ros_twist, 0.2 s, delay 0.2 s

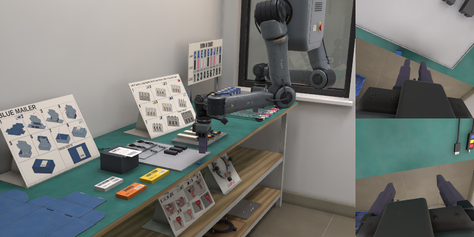R 250 -300 911, 0 0 -100, 0 -100 0, 94. L 268 348 855, 0 -1 -100, 25 -97 1, 22. Base. Camera -551 2058 1476, 47 -85 -25, -87 -49 1

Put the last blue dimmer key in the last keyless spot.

right_twist: {linear: {x: 0.000, y: 0.000, z: 0.000}, angular: {x: 0.00, y: 0.00, z: 0.00}}
right_gripper: {position: 0.094}
left_twist: {linear: {x: -0.010, y: 0.034, z: -0.041}, angular: {x: -0.01, y: 0.01, z: 0.03}}
left_gripper: {position: 0.022}
cmd_vel: {linear: {x: 0.000, y: 0.000}, angular: {z: 0.00}}
